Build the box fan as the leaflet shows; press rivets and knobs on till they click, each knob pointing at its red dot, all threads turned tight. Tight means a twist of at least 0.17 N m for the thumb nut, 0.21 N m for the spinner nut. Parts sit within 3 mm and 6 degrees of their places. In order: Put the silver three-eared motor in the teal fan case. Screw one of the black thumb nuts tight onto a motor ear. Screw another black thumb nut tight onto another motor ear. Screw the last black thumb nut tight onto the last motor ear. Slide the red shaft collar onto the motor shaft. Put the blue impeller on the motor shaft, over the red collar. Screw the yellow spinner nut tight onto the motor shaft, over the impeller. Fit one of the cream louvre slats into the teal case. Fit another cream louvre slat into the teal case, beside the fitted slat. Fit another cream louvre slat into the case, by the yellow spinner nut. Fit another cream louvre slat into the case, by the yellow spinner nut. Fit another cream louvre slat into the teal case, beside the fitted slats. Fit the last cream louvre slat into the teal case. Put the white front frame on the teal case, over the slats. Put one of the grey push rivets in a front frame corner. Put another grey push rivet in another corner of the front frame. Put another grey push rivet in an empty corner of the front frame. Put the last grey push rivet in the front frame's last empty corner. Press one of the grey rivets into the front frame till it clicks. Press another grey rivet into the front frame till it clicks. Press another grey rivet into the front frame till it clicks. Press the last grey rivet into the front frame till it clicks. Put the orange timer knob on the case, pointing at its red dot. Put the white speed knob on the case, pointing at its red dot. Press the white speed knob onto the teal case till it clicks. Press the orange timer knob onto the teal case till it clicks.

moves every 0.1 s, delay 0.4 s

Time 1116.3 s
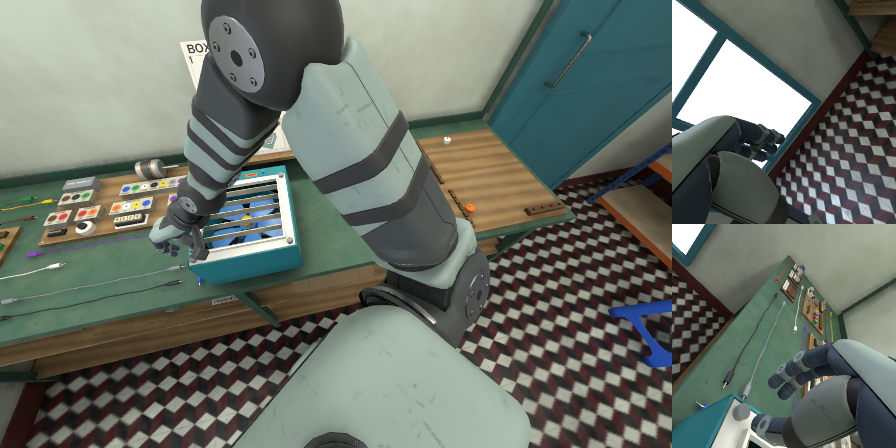C557 R417614307489599499401489495025t513521604i520558606m505558606r491534556e491516299 L385617139500600500599500516080t513510603i518411604m503411605r489410602e412519179 E452557

Rt540529487i502539493m500537501r499505526
Rt540545474i502553481m499552493r496539545
Rt519552463i501543480m498554482r491582525
Rt495544467i500525483m498534483r492579505
Rt487526480i500511490m499517489r498554483
Rt491509494i499502498m500504497r501515491
Rt497495504i495483514m500482511r501498501
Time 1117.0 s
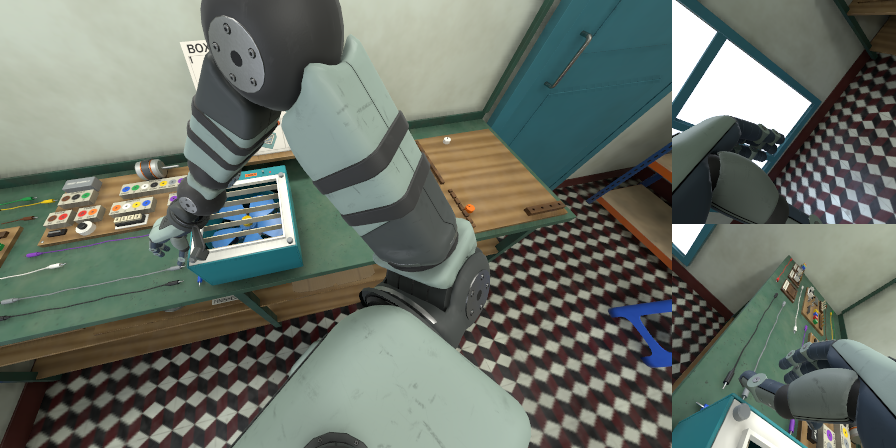C557 R417614307489599499401489495035t551544595i522593601m505590608r491538582e491516299 L385617139500600500599500516080t513510603i518411604m503411605r489410602e412519179 E452557

Rt496482510i492454524m500441512r503461515
Rt487471510i493431519m501419484r506426498
Rt477463502i497439508m501435464r507426468
Rt475467495i501462498m502468460r506453459
Rt484478495m501492478
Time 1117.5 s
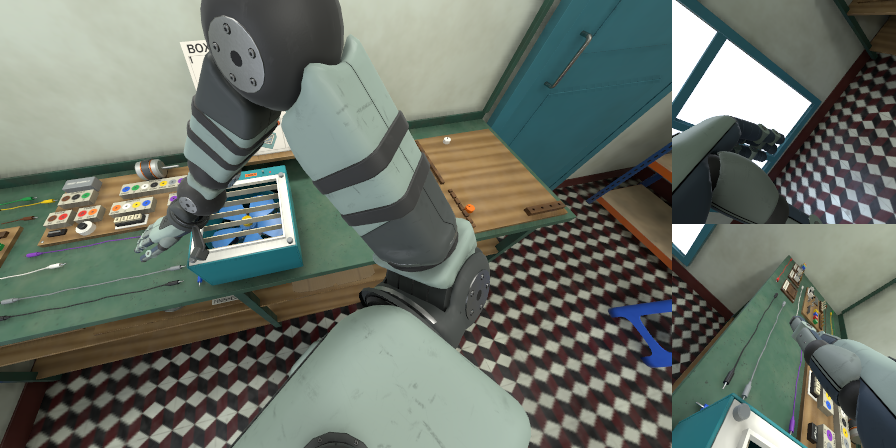C557 R417614307489599499401489495020t549585564i521615587m504620594r484616588e491516299 L385617139500600500599500516080t513510603i518411604m503411605r489410602e412519179 E452557

Rt490488496i500495499
Rt494496498r500499494
R501503500t497499499r500500495
R501509500t498499499i500499500r500501496
R502510501501500500500
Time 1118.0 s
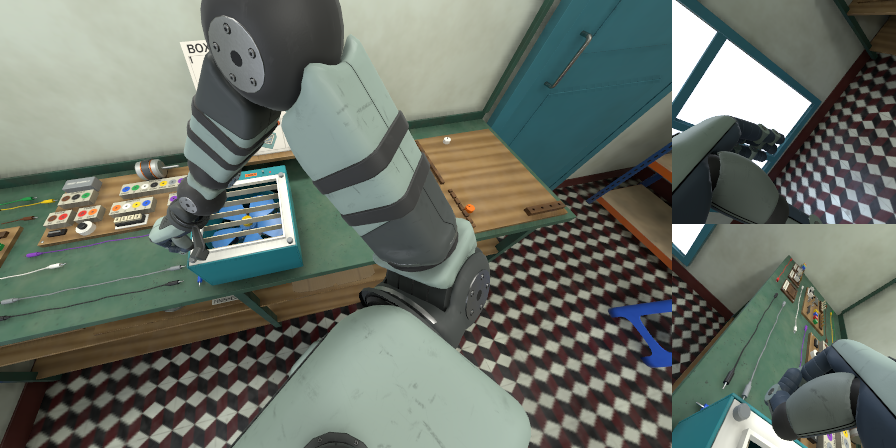C557 R417614307489599499401489495000t524542570i514542605m505537565r491534562e491516299 L385617139500600500599500516080t513510603i518411604m503411605r489410602e412519179 E452557

hold
hold
hold
R501505500
R501511500
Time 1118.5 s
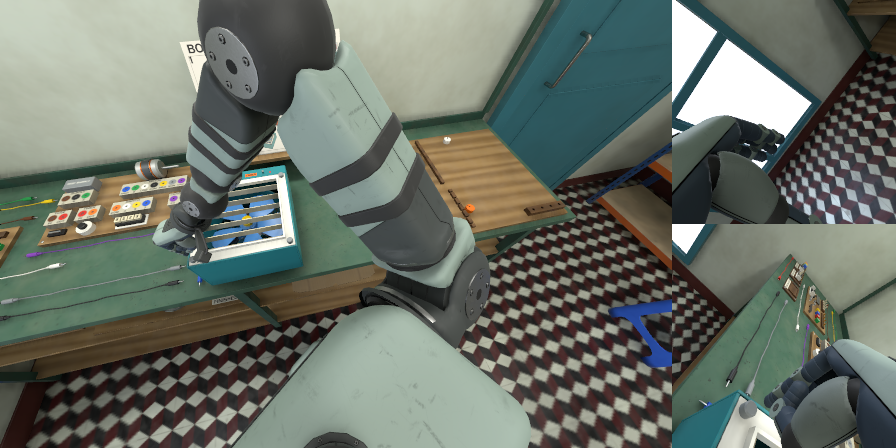C557 R417617307489599499401489495000t518537567i514540605m505536563r492534555e489517300 L385617139500600500599500516080t513510603i518411604m503411605r489410602e412519179 E452557

R501512501
R501510501
R502509500
R503510499
R503514500
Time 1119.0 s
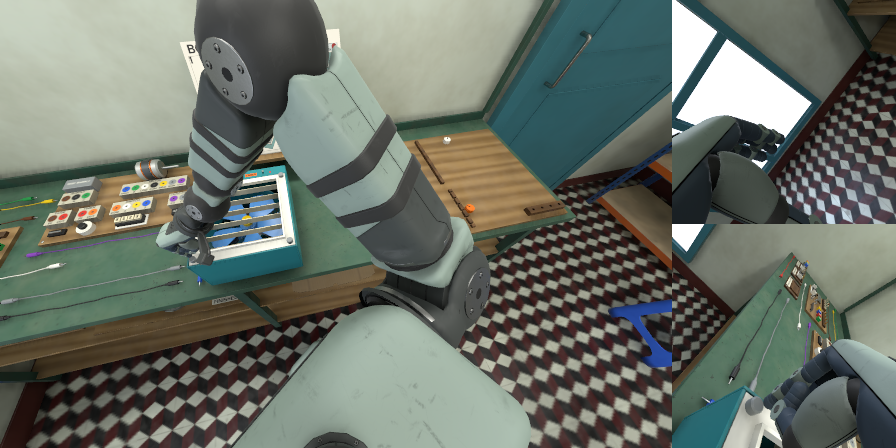C557 R417620307489599500401489495000t517537567i515539604m505536563r492534555e488519300 L385617139500600500599500516080t513510603i518411604m503411605r489410602e412519179 E452557

R503517500
hold
R505517500499499497500i499505502
Ri499506502
R505517499
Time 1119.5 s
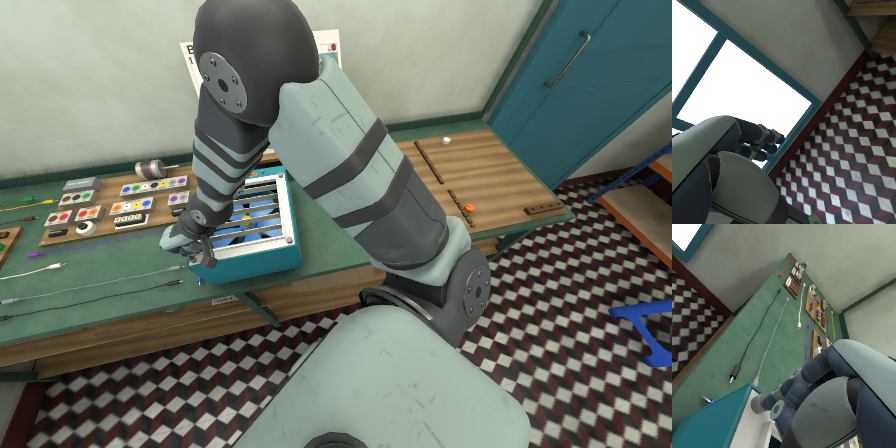C557 R416622308487599500401487495000t517537567i515537604m505536563r492534555e485521302 L385617139500600500599500515080t513510603i518411604m503411605r489410602e411520180 E452557

R505516499i499506502
R505509499i499507502
R506501499500500497500
R504493499
R502486502i499505502
